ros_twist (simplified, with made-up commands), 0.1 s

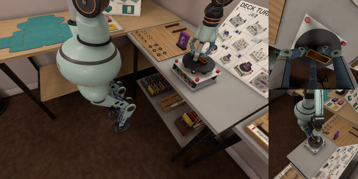R 352 -309 905, 1 -6 -100, 0 -100 6, 28, tips 0 -23 145, 17 10 146, -19 11 146. Base. Camera -160 -632 1278, 30 56 -77, 89 -45 2

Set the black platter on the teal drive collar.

twist: {linear: {x: -0.002, y: 0.003, z: -0.031}, angular: {x: 0.00, y: 0.00, z: 0.00}}
gripper: {position: 0.013}
thumb: {thumb_x: 0.000, thumb_y: 0.000, thumb_z: 0.000}
index: {index_x: 0.000, index_y: 0.000, index_z: 0.000}
middle: {middle_x: 0.000, middle_y: 0.000, middle_z: 0.000}
cmd_vel: {linear: {x: 0.000, y: 0.000}, angular: {z: 0.00}}
